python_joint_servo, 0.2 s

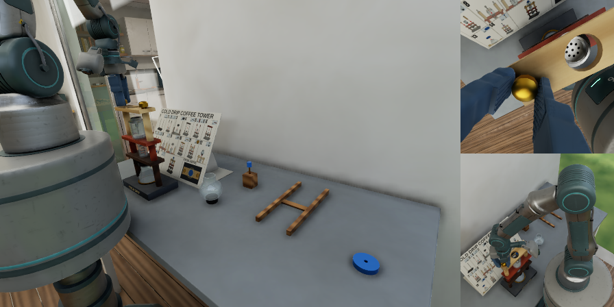R joints -22 5 138 -1 37 -101, 343 123 335, 1 0 -100, -84 -55 -1, 29. Torso joints 249. Base. Camera -196 -686 423, 79 51 -34, 52 -85 -7
arm.servo_j([-0.381, 0.080, 2.404, -0.014, 0.647, -1.757])
arm.gripper.move(0.029)
torso.move(0.249)
base.move(0.000, 0.000, 0.000)

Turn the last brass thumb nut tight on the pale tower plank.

arm.servo_j([-0.390, 0.083, 2.402, 0.009, 0.646, -1.249])
arm.gripper.move(0.020)
